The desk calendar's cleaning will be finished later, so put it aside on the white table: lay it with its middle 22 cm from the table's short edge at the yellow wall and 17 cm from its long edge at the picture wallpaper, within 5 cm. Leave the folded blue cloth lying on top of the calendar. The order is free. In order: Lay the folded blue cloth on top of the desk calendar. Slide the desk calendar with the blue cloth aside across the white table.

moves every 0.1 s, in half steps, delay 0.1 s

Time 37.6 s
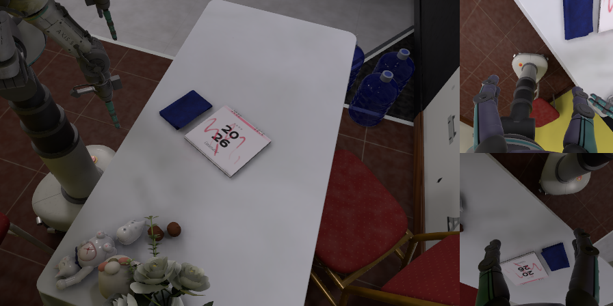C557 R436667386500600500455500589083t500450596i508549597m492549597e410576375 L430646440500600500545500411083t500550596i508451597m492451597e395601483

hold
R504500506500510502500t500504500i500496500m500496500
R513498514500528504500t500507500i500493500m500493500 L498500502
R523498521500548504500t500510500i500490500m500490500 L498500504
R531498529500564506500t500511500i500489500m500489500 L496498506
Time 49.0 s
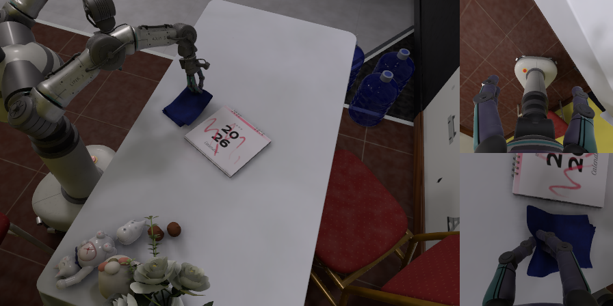C557 R488696437527590467448485416000t500496597i508505599m492509596e428652422 L422688455500600500545500411083t500550596i508451597m492451597e386641498

R507416480502478504500
R515424463502476504500
R524436447502474504500
R529456431502474504500m500480488
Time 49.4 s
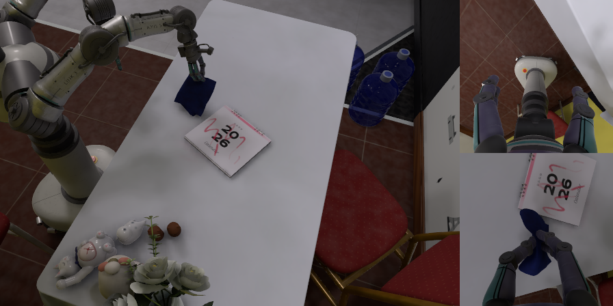C557 R491679429530592474464485408000t500497597i508505599m492508595e428643416 L422688455500600500545500411083t500550596i508451597m492451597e386641498

R533476421502474504500i500470478
R535492419502474504500t500530472
R535500417502474506500
R537502417500474506500
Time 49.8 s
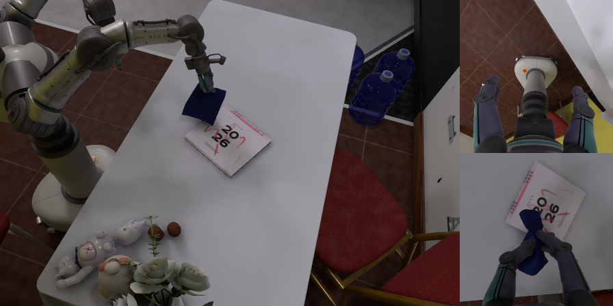C557 R499676412531593481484486402000t500497597i508505599m492508595e432638404 L422688455500600500545500411083t500550596i508451597m492451597e386641498

R537504417500474504500
R533504421500476504500
R531504425500478504500
R528504437500480504500
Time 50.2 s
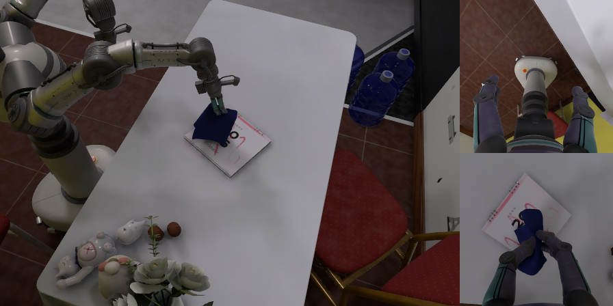C557 R506677394530594487503486401000t500497596i508505599m492508595e438641392 L422688455500600500545500411083t500550596i508451597m492451597e386641498

R524502447500484502500
R518500459500488502500
R511502472500492502500
R505502486
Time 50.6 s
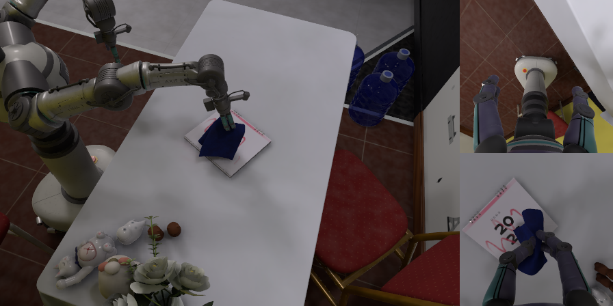C557 R511678385530595490513486402000t500497596i508505599m492507595e444650386 L422688455500600500545500411083t500550596i508451597m492451597e386641498

R500498496500498500500
hold
hold
hold
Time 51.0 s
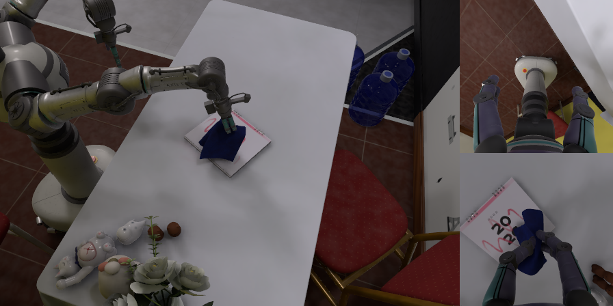C557 R511678385530595491513486402000t500497596i508505599m492507595e444650386 L422688455500600500545500411083t500550596i508451597m492451597e386641498

hold
R500500500
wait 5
R502494500500500496500
R502490498500498492500
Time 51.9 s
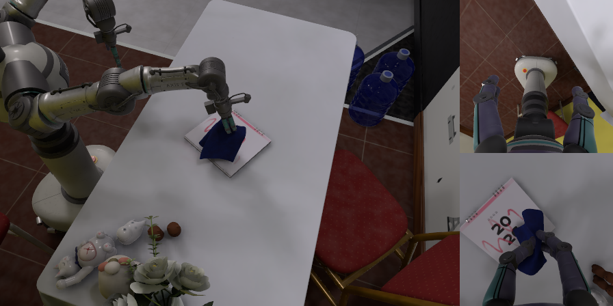C557 R511678384531595491513486402000t500497596i508505599m492507595e444649386 L422688455500600500545500411083t500550596i508451597m492451597e386641498

R502486494500498490500
R504484490499498486500
R504482488501496482500
R503482484501496480500
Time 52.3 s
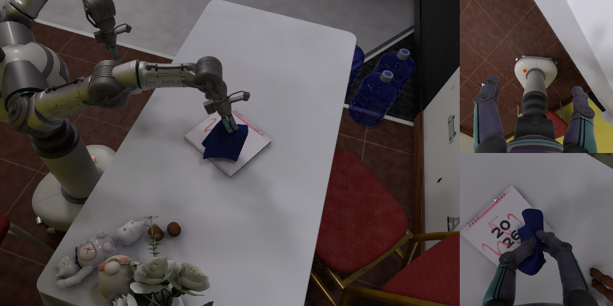C557 R512675383539592491513485402000t500497596i508505599m492507595e439641385 L422688455500600500545500411083t500550596i508451597m492451597e386641498

R503482480499498480500
R503486478499498482500
R503490480499498484500
R501492484499498486500
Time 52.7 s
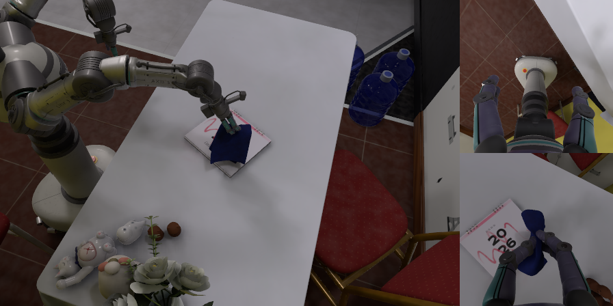C557 R513672379552585492513483402000t500497596i508505599m492508595e435635382 L422688455500600500545500411083t500550596i508451597m492451597e386641498

R500494488500498488500
R500496492500498492500
R500498496
R500500498
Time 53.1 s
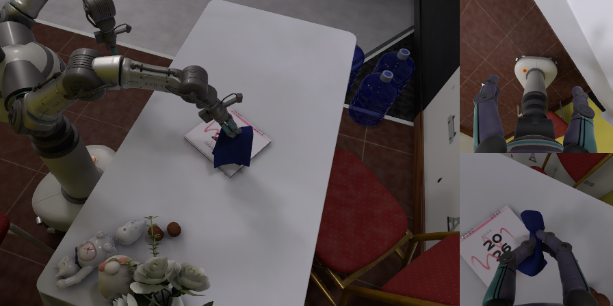C557 R513671376558581493513482402000t500497596i508505599m492507595e433632380 L422688455500600500545500411083t500550596i508451597m492451597e386641498

hold
hold
hold
hold
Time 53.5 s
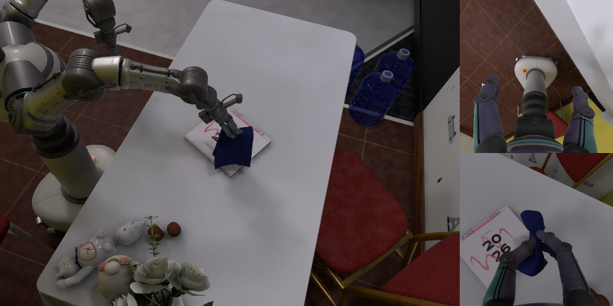C557 R513671376558581493513482402000t500497596i508505599m492507595e433632380 L422688455500600500545500411083t500550596i508451597m492451597e386641498

hold
hold
R504502508500496498500
R507506518500494498500
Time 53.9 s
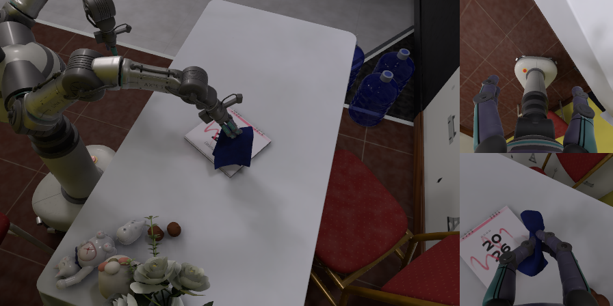C557 R513671376558581493513482403000t500497596i508505599m492507595e433633380 L422688455500600500545500411083t500550596i508451597m492451597e386641498

R509510526500490498500
R511514532500488496500
R511520536500486496500
R508526542500482496500
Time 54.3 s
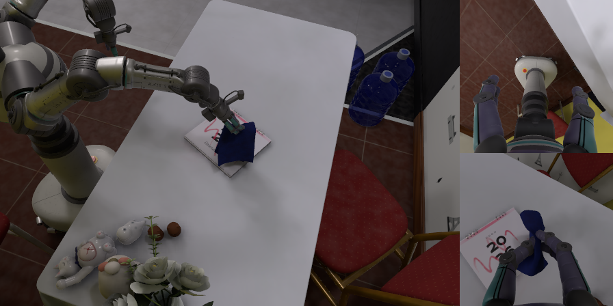C557 R516674384561579499522481404000t500497596i508505599m492507595e435635382 L422688455500600500545500411083t500550596i508451597m492451597e386641498

R502534540502482496500
R493540538502482496500m500481489
R489544536
R485544535500496498500
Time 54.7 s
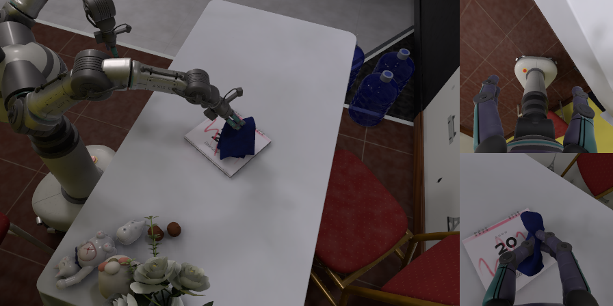C557 R516682391562578506532481407000t500497596i508505599m492507595e435635384 L422688455500600500545500411083t500550596i508451597m492451597e386641498

R485544535
R485544535
R483544535
R483544533
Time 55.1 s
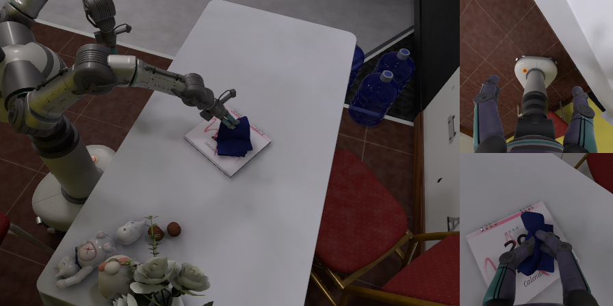C557 R512693400563577506533481408000t500497596i508505599m492507595e435636390 L422688455500600500545500411083t500550596i508451597m492451597e386641498

R483544533
R485544535
R485538533
R485530531
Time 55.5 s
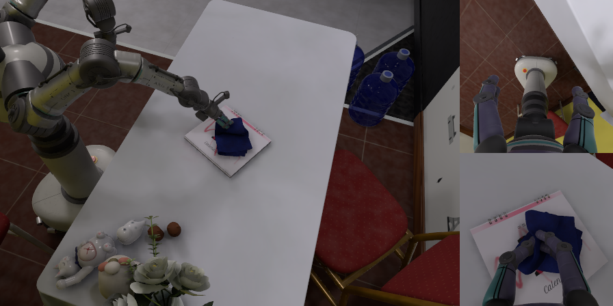C557 R509701407563578506533481408000t500497596i508505599m492507595e435638397 L422688455500600500545500411083t500550596i508451597m492451597e386641498

R487524527
R491518522
R493512518
R494508512t500529474i500471479
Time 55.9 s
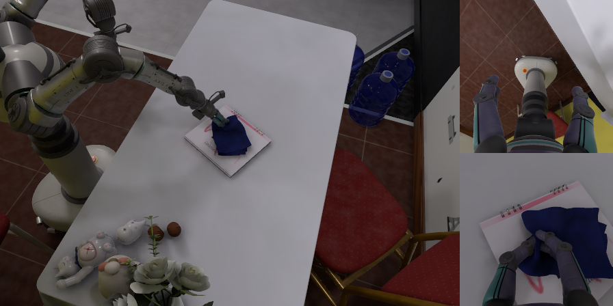C557 R506706412563577506533481407000t500497596i508505599m492507595e435640402 L422688455500600500545500411083t500550596i508451597m492451597e386641498

R496504506t500521483i500479486m500487494
R498502502t500502496i500498496m500500499
Rt500486499i500512498m500510502
Rt500483500i500514498m500511502
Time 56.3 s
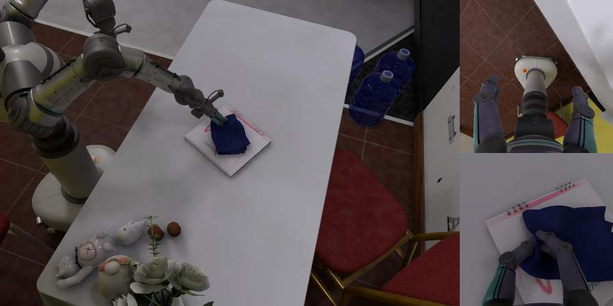C557 R506707413563578506533481408002t500495595i508506597m492509595e435640403 L422688455500600500545500411083t500550596i508451597m492451597e386641498

Rt500482500i500515499m500512502
Rt500491500i500508500m500509501
Rt500498500i500503500m500504500
Rm500500501
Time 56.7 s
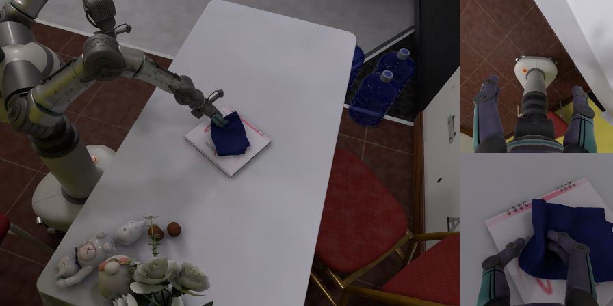C557 R506707413563578507533481408029t500479595i508519596m492520597e435640403 L422688455500600500545500411083t500550596i508451597m492451597e386641498

Rm500498500
hold
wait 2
R498488502t500497500i500503500m500503500
R498476506t500493500i500506500m500507500
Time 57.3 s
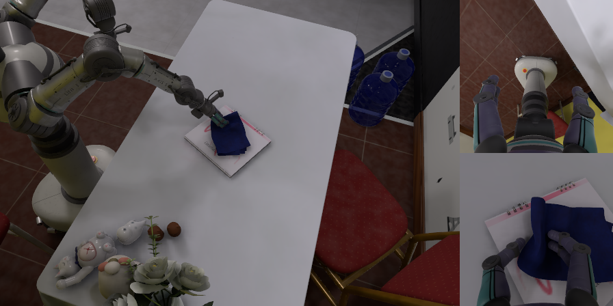C557 R506706414563578507533481408027t500480596i508519596m492519597e434640402 L422688455500600500545500411083t500550596i508451597m492451597e386641498

R496464510t500490500i500510500m500510500
R493458516504500502500t500488500i500511500m500512500
R487458531508498502500t500488500i500512500m500512500
R484464545512496502500t500488500i500512500m500512500
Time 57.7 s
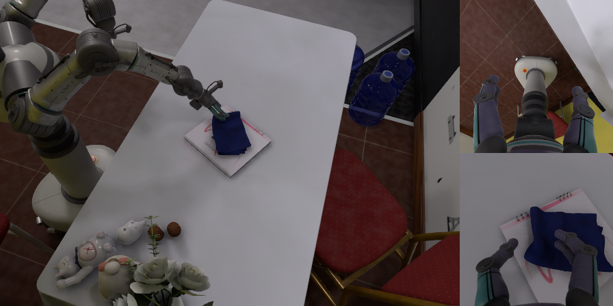C557 R504698418562578509534484407051t500468596i508530597m492531597e431636403 L422688455500600500545500411083t500550596i508451597m492451597e386641498

R482476555514496501500t500488500i500513500m500512500
R480488559516496501500t500488500i500513500m500512500
R478496559516496499500t500488500i500512500m500512500
R478502559514496499500t500492500
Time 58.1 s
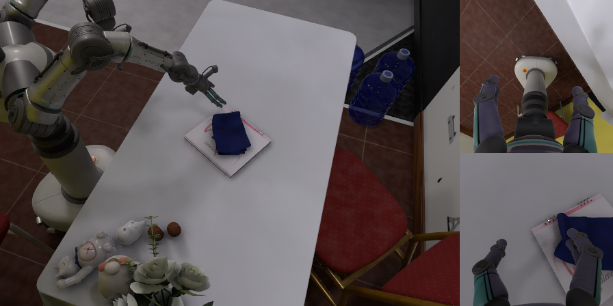C557 R499695432561576521537496407083t500452596i508547597m492547597e428634405 L422688455500600500545500411083t500550596i508451597m492451597e386641498

R480516557514496501500
R482530549514496501500
R487536533510498502500
R493538516506498502500
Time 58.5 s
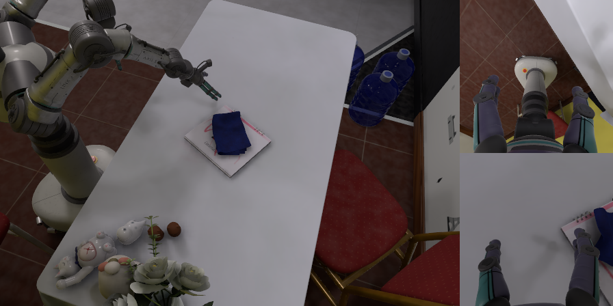C557 R496700441560575528539504408083t500450596i508550597m492550597e429637409 L422688455500600500545500411083t500550596i508451597m492451597e386641498

R498532506504500500500
R500522502
R498512500
hold
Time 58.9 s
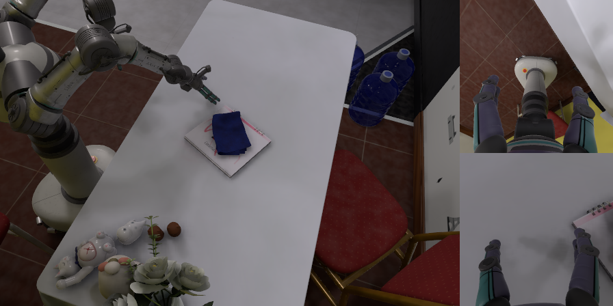C557 R495705442560574530539506408083t500450596i508549597m492550597e430639409 L422688455500600500545500411083t500550596i508451597m492451597e386641498

hold
hold
R498504502500498500500
R498512502
R508516494
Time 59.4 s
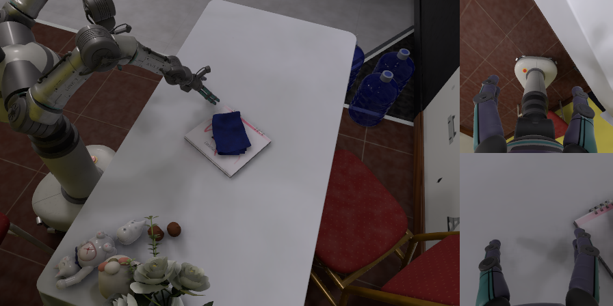C557 R495707442560574530540506408083t500450596i508549597m492550597e431640409 L422688455500600500545500411083t500550596i508451597m492451597e386641498

R517514485500504498500
R529508475500508498500
R539502466500510500500
R542500458500512500500
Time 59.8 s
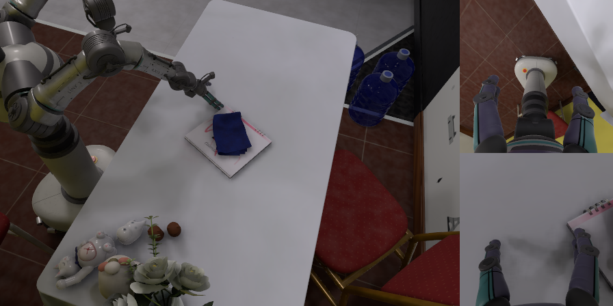C557 R501709437561574527535505406083t500450596i508549597m492548598e434643407 L422688455500600500545500411083t500550596i508451597m492451597e386641498

R542500454500514500500
R542498452500514500500m500502499
R542498450500512500500m500503498
R540500448500512500500
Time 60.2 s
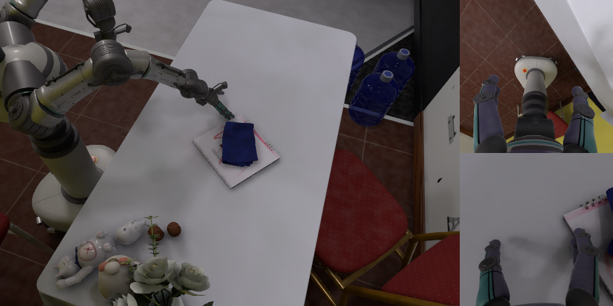C557 R512709425564574520524505403083t500450596i508549597m492547598e439647403 L422688455500600500545500411083t500550596i508451597m492451597e386641498

R536500449500514500500m500504498
R534500447500514500500e517518473
R532498445500512500500m500504498
R530500443500512498500m500504498
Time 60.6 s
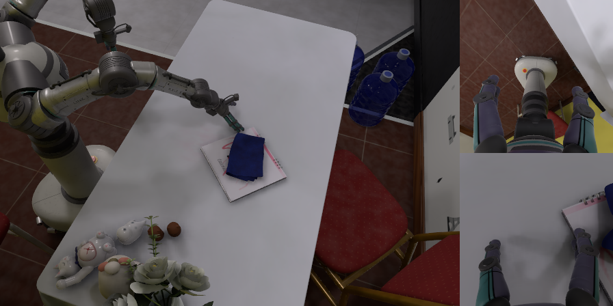C557 R520709413565574514515506401083t500450596i508549597m492548597e443651397 L422688455500600500545500411083t500550596i508451597m492451597e386641498

R526500443500514498500
R522498445500514498500m500504499
R518498447500512496500m500504499
R514500455500508496500
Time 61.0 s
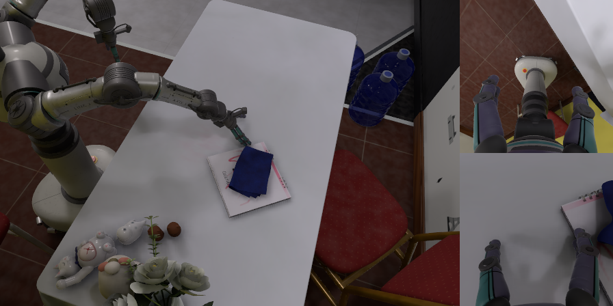C557 R524709403568573508506505400083t500450596i508549597m492550597e445654393 L422688455500600500545500411083t500550596i508451597m492451597e386641498

R511500466500508496500
R507500474
R505500482500504498500m500502499
R502500490
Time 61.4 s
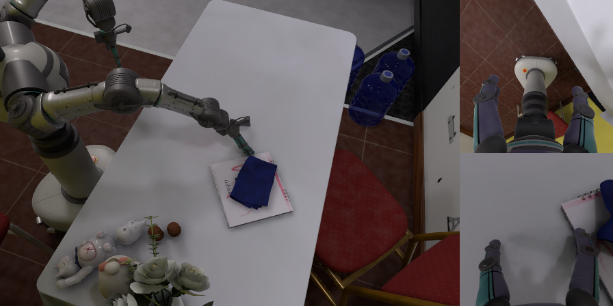C557 R526709397570572505502505400083t500450596i508549597m492550597e445655390 L422688455500600500545500411083t500550596i508451597m492451597e386641498

hold
hold
hold
R508500502500500496500
R514500503502500492500
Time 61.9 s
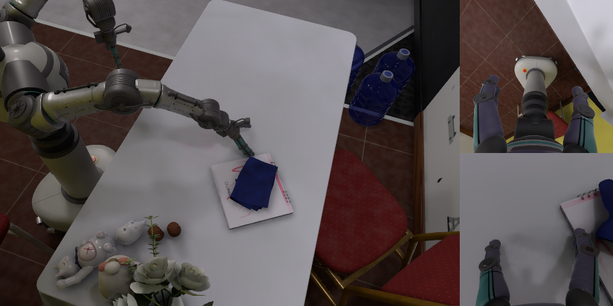C557 R527709396571571505502505400083t500450596i508549597m492550597e446656390 L422688455500600500545500411083t500550596i508451597m492451597e386641498

R522500507502500488500m500502499
R528500505499500484500
R528500487499502484500
R525500465500506488500m500501500
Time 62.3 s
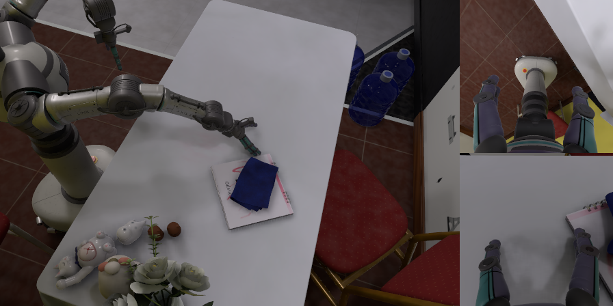C557 R532709396578563504501505400083t500450596i508549597m492550596e447662390 L422688455500600500545500411083t500550596i508451597m492451597e386641498

R520500451500508492500
R514500445500508492500
R506500444
R502500442500500496500
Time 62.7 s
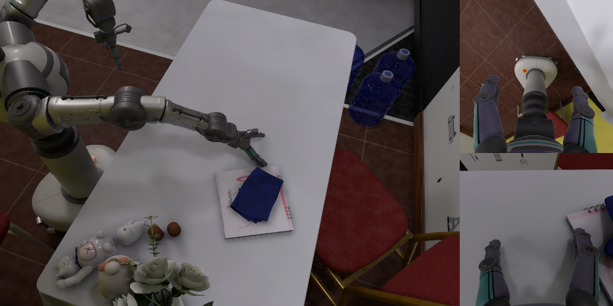C557 R536709385581559500497505400083t500450596i508549597m492549597e448666384 L422688455500600500545500411083t500550596i508451597m492451597e386641498

R500500442500500496500m500502498
R500500442500504498500
R498498442500508498500m500503498
R494498442500510500500
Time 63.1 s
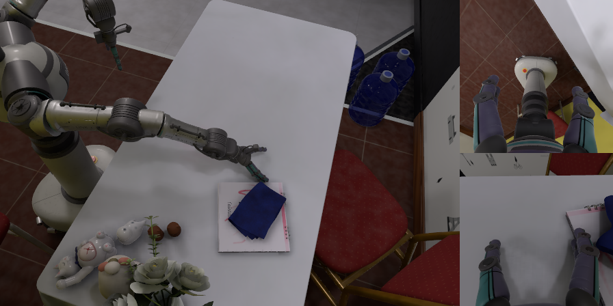C557 R536709372582557498494505400083t500450596i508549597m492548597e448667376 L422688455500600500545500411083t500550596i508451597m492451597e386641498

R492498444500510500500
R492500444500512500500m500504498
R492500442500514500500
R490500444500514500500
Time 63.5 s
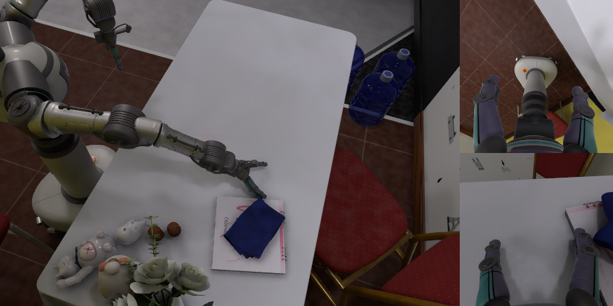C557 R534709358581557490484505401083t500450596i508549597m492549596e447666372 L422688455500600500545500411083t500550596i508451597m492451597e386641498

R490498448500512500500m500504499
R490498452500512500500
R490500458500512500500
R491500466500510502500
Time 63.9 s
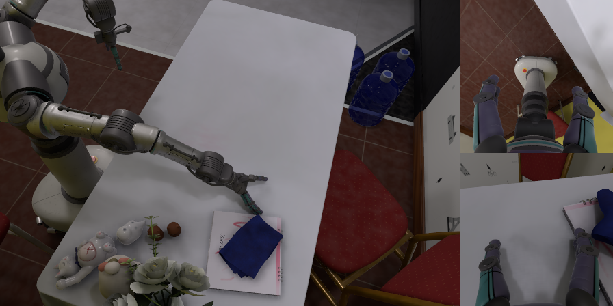C557 R532709349580557483476505403083t500450596i508549597m492550596e446666368 L422688455500600500545500411083t500550596i508451597m492451597e386641498

R493500476500506502500
R493500484500504500500m500502499
hold
hold
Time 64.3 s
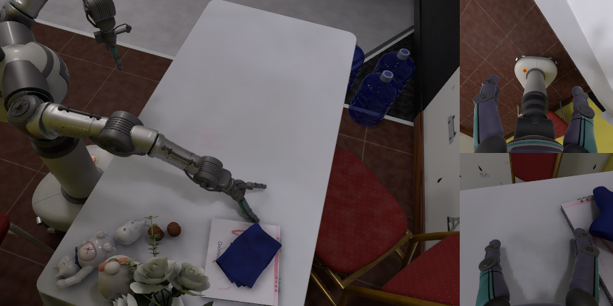C557 R531709345579558480473505404083t500450596i508549597m492550597e446666367 L422688455500600500545500411083t500550596i508451597m492451597e386641498

Rm500502499
hold
R500498500
R502490512500498502500
R503482524500496506500
R495474538500492508500m500499501
R484466547500490510500
